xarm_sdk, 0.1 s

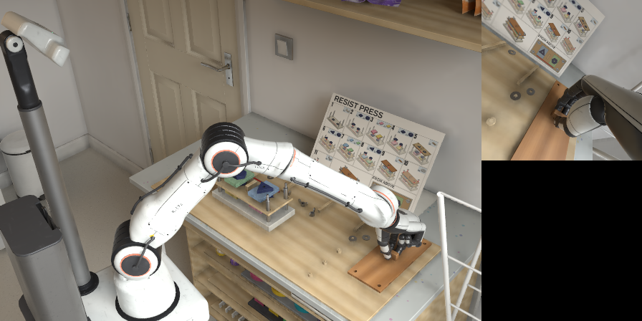R 702 -263 40, 1 0 -100, 99 15 1, 8, tips 21 53 176, 33 82 178, 9 82 177, -14 57 87, -30 57 78. Base. Camera -289 -1033 1185, 45 69 -56, 82 -58 -5
arm.set_servo_cartesian([702.2, -263.5, 39.9, 179.6, -0.1, 98.8])
arm.set_gripper_position(48)
arm.move_thumb(21.3, 53.3, 176.0)
arm.move_index(33.2, 82.3, 177.6)
arm.move_middle(8.6, 82.4, 177.0)
arm.move_ring(-13.7, 57.0, 87.1)
arm.move_little(-30.0, 56.8, 78.2)
base.move(0.0, 0.0, 0.0)

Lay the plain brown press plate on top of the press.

arm.set_servo_cartesian([702.2, -263.4, 40.0, 179.7, -0.1, 98.8])
arm.set_gripper_position(0)
arm.move_thumb(25.4, 84.4, 162.6)
arm.move_index(30.5, 67.1, 171.8)
arm.move_middle(7.8, 67.4, 170.1)
arm.move_ring(-13.7, 58.0, 83.1)
arm.move_little(-30.0, 57.8, 75.2)
